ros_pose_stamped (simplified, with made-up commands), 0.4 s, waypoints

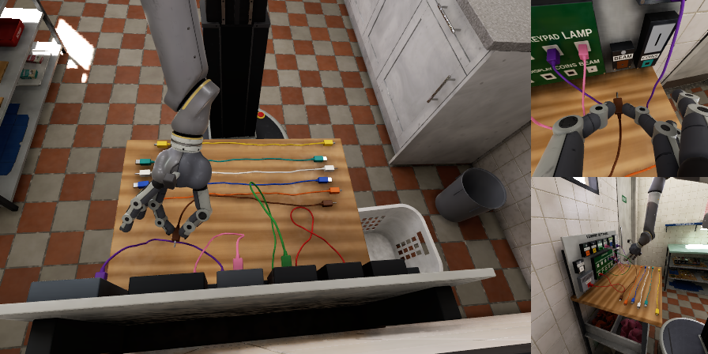R 632 -206 923, 65 -22 -73, -34 -94 -1, 9, tips 0 -19 176, 30 95 176, 0 14 178, -30 95 176. Camera 862 -120 1565, -45 17 -88, 16 98 11
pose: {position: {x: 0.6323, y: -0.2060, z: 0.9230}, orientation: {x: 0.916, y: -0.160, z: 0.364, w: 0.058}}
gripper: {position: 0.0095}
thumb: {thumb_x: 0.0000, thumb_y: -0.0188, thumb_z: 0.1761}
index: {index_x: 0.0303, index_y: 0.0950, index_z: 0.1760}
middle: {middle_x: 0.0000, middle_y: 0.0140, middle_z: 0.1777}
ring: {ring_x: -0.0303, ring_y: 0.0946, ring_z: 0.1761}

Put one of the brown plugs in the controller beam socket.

pose: {position: {x: 0.6957, y: -0.1839, z: 0.8962}, orientation: {x: 0.926, y: -0.078, z: 0.368, w: 0.018}}
gripper: {position: 0.0005}
thumb: {thumb_x: 0.0000, thumb_y: 0.0019, thumb_z: 0.1673}
index: {index_x: 0.0303, index_y: 0.0957, index_z: 0.1758}
middle: {middle_x: 0.0000, middle_y: -0.0149, middle_z: 0.1628}
ring: {ring_x: -0.0303, ring_y: 0.0944, ring_z: 0.1767}
